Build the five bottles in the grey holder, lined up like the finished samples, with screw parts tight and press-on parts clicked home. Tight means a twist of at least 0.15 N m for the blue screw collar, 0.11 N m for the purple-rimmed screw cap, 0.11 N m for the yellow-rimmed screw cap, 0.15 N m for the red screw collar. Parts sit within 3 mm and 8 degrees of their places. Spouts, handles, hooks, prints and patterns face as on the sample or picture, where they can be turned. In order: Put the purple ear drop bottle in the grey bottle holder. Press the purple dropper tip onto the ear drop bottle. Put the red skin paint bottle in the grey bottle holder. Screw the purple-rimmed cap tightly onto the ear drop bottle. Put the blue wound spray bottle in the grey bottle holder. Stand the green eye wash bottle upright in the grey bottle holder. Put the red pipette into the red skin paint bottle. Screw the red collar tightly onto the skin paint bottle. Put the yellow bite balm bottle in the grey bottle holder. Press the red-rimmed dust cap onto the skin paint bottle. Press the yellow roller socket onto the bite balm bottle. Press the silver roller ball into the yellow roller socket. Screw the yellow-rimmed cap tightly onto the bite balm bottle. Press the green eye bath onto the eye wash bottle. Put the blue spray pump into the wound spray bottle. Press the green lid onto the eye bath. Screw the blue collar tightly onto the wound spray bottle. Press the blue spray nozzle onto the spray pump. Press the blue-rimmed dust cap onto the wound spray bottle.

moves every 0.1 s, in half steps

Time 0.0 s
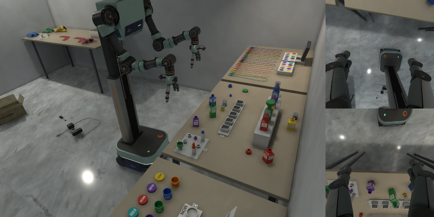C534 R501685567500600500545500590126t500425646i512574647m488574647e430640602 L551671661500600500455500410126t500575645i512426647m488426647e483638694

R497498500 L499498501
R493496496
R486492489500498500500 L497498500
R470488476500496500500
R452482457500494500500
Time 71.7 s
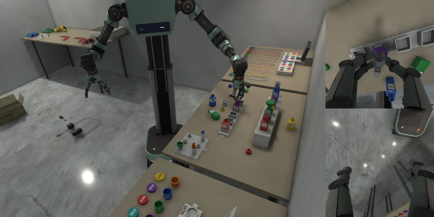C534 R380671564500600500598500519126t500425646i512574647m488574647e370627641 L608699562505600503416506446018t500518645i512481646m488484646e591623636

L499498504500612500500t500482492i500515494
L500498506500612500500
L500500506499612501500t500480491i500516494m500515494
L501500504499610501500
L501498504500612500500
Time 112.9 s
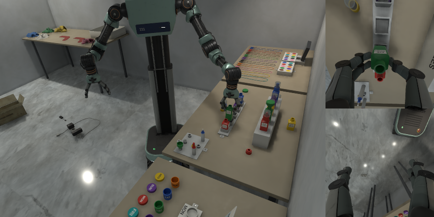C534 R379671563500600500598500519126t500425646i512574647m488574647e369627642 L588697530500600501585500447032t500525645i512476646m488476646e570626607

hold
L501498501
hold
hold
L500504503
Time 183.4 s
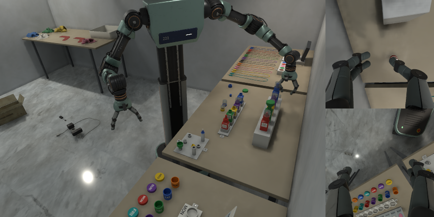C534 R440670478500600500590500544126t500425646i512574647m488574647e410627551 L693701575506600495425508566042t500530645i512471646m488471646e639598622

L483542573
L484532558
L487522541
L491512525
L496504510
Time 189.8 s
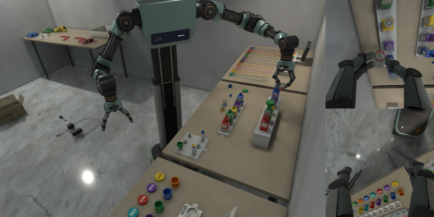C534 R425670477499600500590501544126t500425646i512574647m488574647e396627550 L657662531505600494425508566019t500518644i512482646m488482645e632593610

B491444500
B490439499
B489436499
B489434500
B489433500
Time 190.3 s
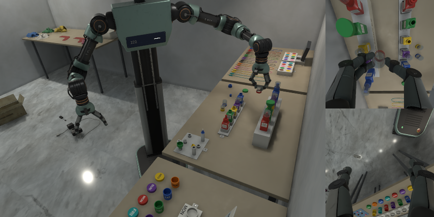C534 R390670475500600500590500544126t500425646i512574647m488574647e363627547 L623662529505600494425508566019t500518644i512482646m488482645e598593608

B490436500
B490439499
B491445499
B492452499
B494463500
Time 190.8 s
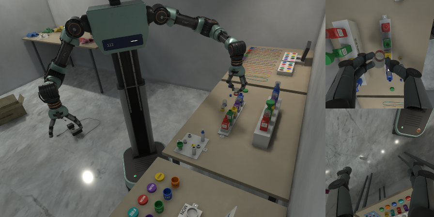C534 R358671472500600500590500544126t500425646i512574647m488574647e332627545 L591661526506600495426508566019t500518644i512482646m488482645e567593605

B496472500
B498483500
B499493500
hold
hold
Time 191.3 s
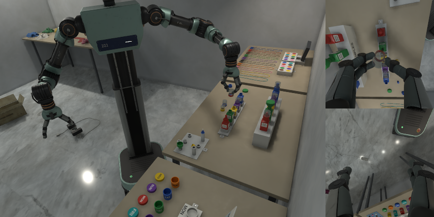C534 R353671472500600500590500544126t500425646i512574647m488574647e324627544 L586662525506600495425508566019t500518644i512482646m488482645e558593604

hold
hold
hold
hold
hold
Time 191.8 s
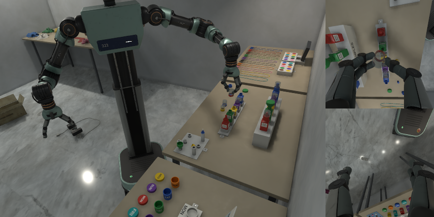C534 R353671472500600500590500544126t500425646i512574647m488574647e323627544 L586662525506600494426508566019t500518644i512482646m488482645e558593604

hold
Li500523490
hold
L496506499500504500500
L490514493500508500500
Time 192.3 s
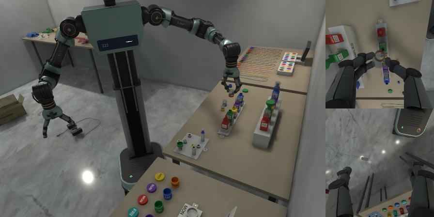C534 R353670472500600500590500544126t500425646i512574647m488574647e323627544 L586662525505600494426508567019t500518644i512482646m488482645e558594604

L486528486500514500500
L484538482500520500500
L483544477500528500500
L482546476500532497500
L482546476500530497500
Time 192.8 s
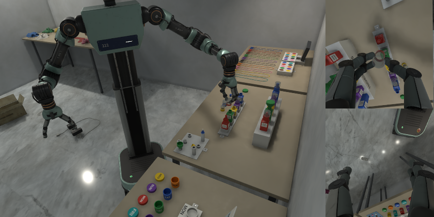C534 R353670472500600500590500544126t500425646i512574647m488574647e323627544 L582674519504600493444508583019t500518644i512482646m488482645e550610597

L482542479500528500500
L483538480500524500500
L484534484499516499500
L489526489499510499500
L493516493
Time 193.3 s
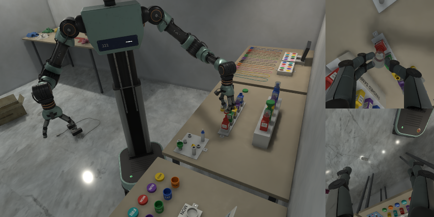C534 R353671472500600500590500544126t500425646i512574647m488574647e323627544 L578684514503600493458508591018t500518644i512482646m488482645e543619591

L497504497500502500500
hold
hold
hold
L499504501
L499512501
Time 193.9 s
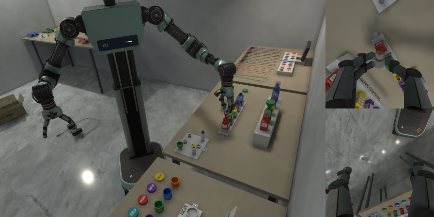C534 R353670472500600500590500544126t500425646i512574647m488574647e323627544 L578685514503600493459508591018t500518644i512482646m488482645e542620590

L497524500
L497532503
L497532503
L499528501
L499522501
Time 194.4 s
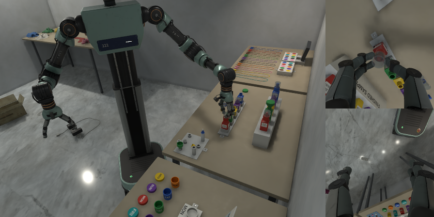C534 R353670472500600500590500544126t500425646i512574647m488574647e323627544 L577693513503600493459508591020t500519644i512481646m488482646e539623587

L500512503
L499506501
hold
L499502501500498500500
hold
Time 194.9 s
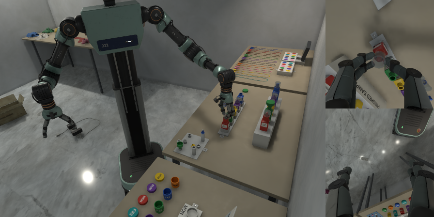C534 R353671472500600500590500544126t500425646i512574647m488574647e323627544 L578694513504600493458508591020t500519644i512481646m488482646e538623587

hold
L499506501
L499512501
L497516503
L499520504
L500526503
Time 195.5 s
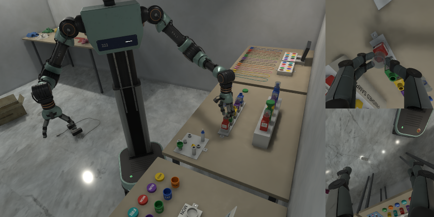C534 R352671472500600500590500544126t500425646i512574647m488574647e324627544 L578695513504600492458509591020t500519644i512481646m488482646e538623586

L500528503t500472486i500523491
L499528504
hold
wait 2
L499522504
L499514504
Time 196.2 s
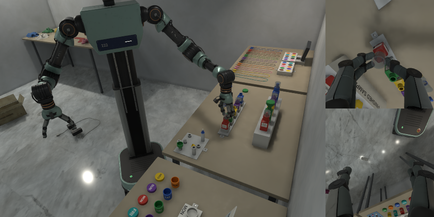C534 R352671472500600500590500544126t500425646i512574647m488574647e324627544 L578695513504600492458509590020t500519644i512481645m488481646e538624586

L500506503
L499498504
L499490504
L499482504
L497482503
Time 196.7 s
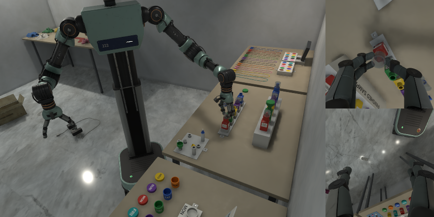C534 R353670471500600500590500544126t500425646i512574647m488574647e323627544 L578693513503600493458508590020t500519644i512481646m488481646e539623587

L497488503
hold
hold
hold
L500504503
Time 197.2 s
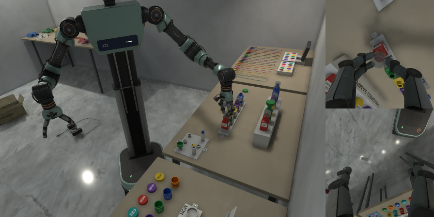C534 R353670472500600500590500544126t500425646i512574647m488574647e323627544 L578692513503600493458508590020t500519644i512481646m488481646e539622588

L500508503
L499508501
L499506501t500478490i500518493m500517493
L500504500t500492497i500506498m500506498
Lt500501500i500499500m500499500
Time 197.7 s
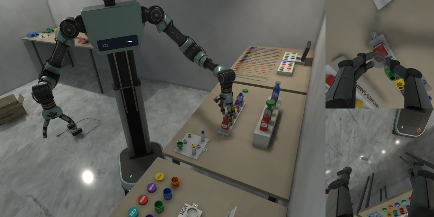C534 R353670472500600500590500544126t500425646i512574647m488574647e323627544 L578694513503600493458508590021t500519644i512480646m488481646e538623587

Lt500502500i500498500m500498500
Lt500503500i500497500m500497500
Lt500503500i500496500m500496500
Lt500506500i500494500m500493500
Lm500495500
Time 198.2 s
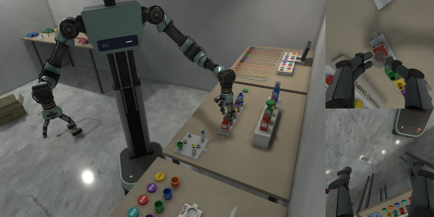C534 R353670472500600500590500544126t500425646i512574647m488574647e323627544 L578694513503600493458508590032t500524645i512475646m488476646e538623587

Lt500504500
Lt500502501
hold
hold
L499484501
L494472500499500499500t500496500i500504500m500503500
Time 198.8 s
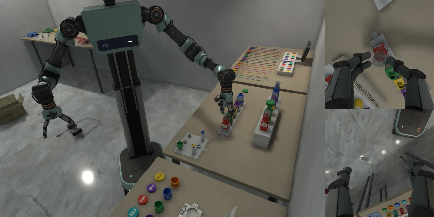C534 R353670472500600500590500544126t500425646i512574647m488574647e323627544 L578692513503600493458508590039t500529645i512472646m488473646e539623587

L476466490497504494500t500495500m500504500
L451470479496506490500t500495500i500504500
L425488464494510483500t500499500i500500501m500500501
L408506456494514477500t500492498i500506499m500506499
L398516452494516472500t500499500i500502500m500502500
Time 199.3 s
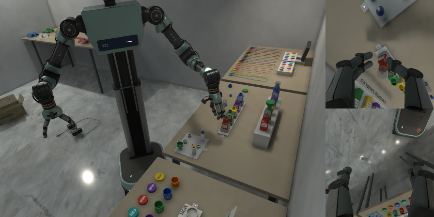C534 R353670472500600500590500544126t500425646i512574647m488574647e323627544 L561690504517598488468517593026t500521645i512478646m488478646e531630588

L398518452493518467500t500491497i500507498m500507498
L401518455492518466500t500503501i500499501m500499501
L407522457494516466500m500499501
L408528456497516466500
L408536456497516466500i500499500
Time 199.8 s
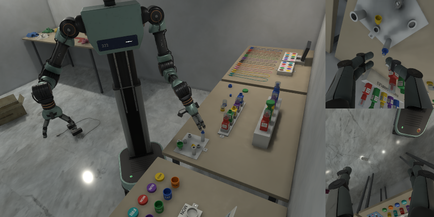C534 R353670472500600500590500544126t500425646i512574647m488574647e323627544 L536696491543588479490528596027t500523645i512478647m488479647e495643582

L417546462497514469500
L427556466499512473500
L446558474497510480500
L468554484499506487500
L487542496499502493500
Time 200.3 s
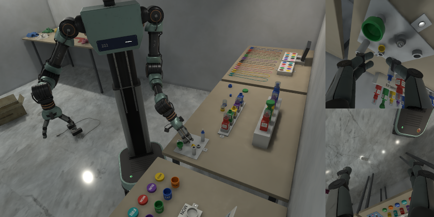C534 R353671472500600500590500544126t500425646i512574647m488574647e323627544 L521710483557578474504529596027t500523645i512478647m488478647e475642575

L497526500
L501510501
hold
hold
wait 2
L504500504
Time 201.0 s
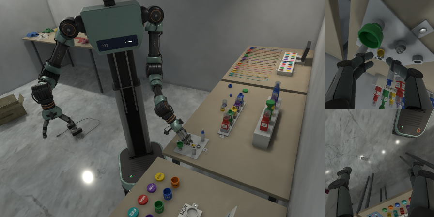C534 R353671472500600500590500544126t500425646i512574647m488574647e323627544 L520713483557578473504530595027t500523645i512478647m488478647e475641573

hold
L503500503
hold
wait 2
L503502500500502500500
L507506499
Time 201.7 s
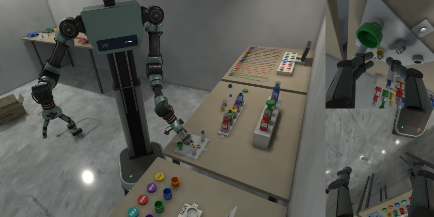C534 R353671472500600500590500544126t500425646i512574647m488574647e323627544 L521713483557578473504530595027t500523645i512478647m488478647e475642573

L511514497501502501500
L516520496501502501500
L517520494
L516518496t500496500i500504500m500505500
L511512497t500495500i500505500
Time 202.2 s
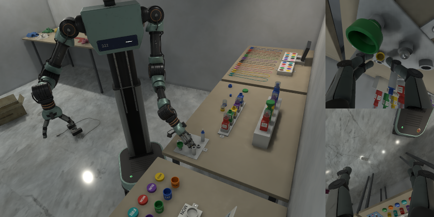C534 R353671472500600500590500544126t500425646i512574647m488574647e323627544 L525718482556578473505529596026t500522646i512479647m488479647e480641570

L507506499t500495500i500505500m500505500
Lt500495500i500505500m500504500
Lt500497499i500503499m500503499
Lt500494498i500505498m500505498
L501500501t500496498i500504498m500503498
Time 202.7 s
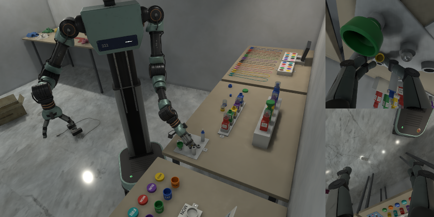C534 R353671472500600500590500544126t500425646i512574647m488574647e323627544 L525719481556578473506529596015t500517645i512483646m488486646e480641569

Li500504499m500502500
Lt500497499
hold
hold
L500486503
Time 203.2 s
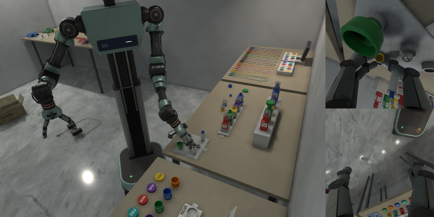C534 R353671472500600500590500544126t500425646i512574647m488574647e323627544 L525719481556578473506529596013t500516645i512483647m488488646e480641569

L501472507497496503500
L503458525483478517500
L506452548469458531500
L505468568462444541500t500496499i500505499m500501500
L508488576460434548500i500506498m500502499
